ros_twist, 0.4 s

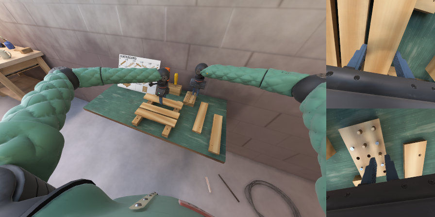R 892 -114 81, 0 0 -100, -21 -98 0, 19. L 761 134 88, 0 0 -100, 98 -22 0, 57. Base. Head 11 45. Camera 146 15 641, 68 13 -72, 18 -98 0

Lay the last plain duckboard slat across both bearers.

right_twist: {linear: {x: 0.000, y: 0.000, z: 0.000}, angular: {x: 0.00, y: 0.00, z: 0.00}}
right_gripper: {position: 0.019}
left_twist: {linear: {x: 0.000, y: 0.003, z: -0.074}, angular: {x: 0.00, y: 0.00, z: 0.00}}
left_gripper: {position: 0.047}
cmd_vel: {linear: {x: 0.000, y: 0.000}, angular: {z: 0.000}}
head: {pan: 0.00, tilt: 0.00}
